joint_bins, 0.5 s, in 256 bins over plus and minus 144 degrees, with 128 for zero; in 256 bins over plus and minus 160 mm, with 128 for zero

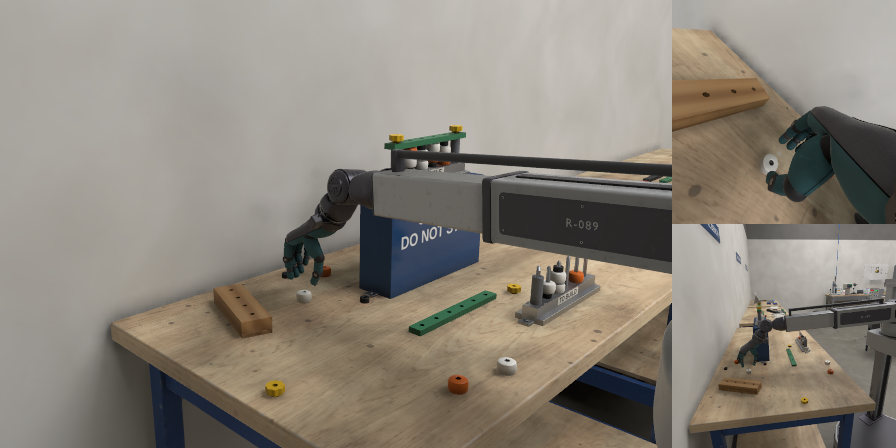R joints 26 85 225 9 -49 -14, 792 -324 59, 0 0 -100, 97 -26 0, 44, tips 15 18 122, 21 77 123, 4 77 123, -12 78 119, -28 79 107. Torso joints 670. Base. Camera 209 807 526, 39 -88 -27, -91 -41 0

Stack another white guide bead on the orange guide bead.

128 127 129 128 129 128 121 128 128 128 128 128 128 128 128 128 128 128 128 128 128 128 128 128 128 128
